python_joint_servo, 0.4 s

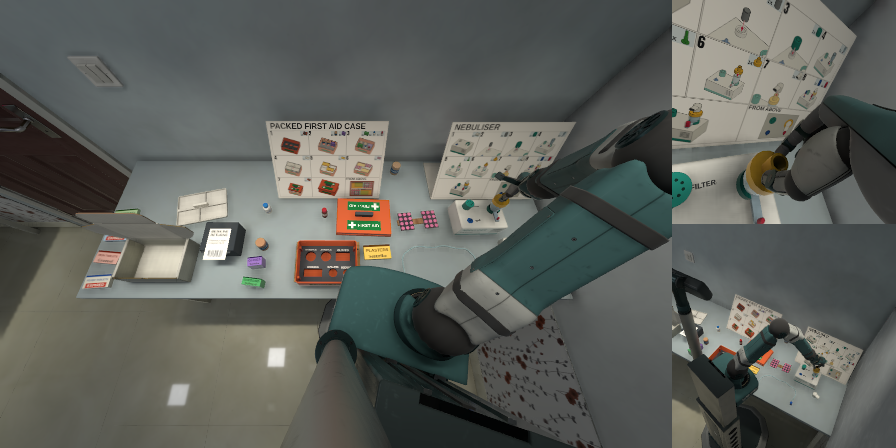R joints 29 31 116 -4 0, 544 -246 164, 0 0 -100, 88 -48 0, 9, tips 15 29 124, 15 62 125, 7 44 74. Torso joints 694. Base. Camera -3 190 822, 38 12 -92, 29 -96 0
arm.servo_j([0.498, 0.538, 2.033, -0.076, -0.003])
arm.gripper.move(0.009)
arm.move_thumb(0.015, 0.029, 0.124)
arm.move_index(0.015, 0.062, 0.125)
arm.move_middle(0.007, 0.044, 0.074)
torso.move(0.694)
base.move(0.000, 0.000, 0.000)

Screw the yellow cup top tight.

arm.servo_j([0.520, 0.542, 2.033, -0.080, -0.003])
arm.gripper.move(0.000)
arm.move_thumb(0.016, 0.039, 0.121)
arm.move_index(0.017, 0.053, 0.123)
arm.move_middle(0.007, 0.044, 0.068)
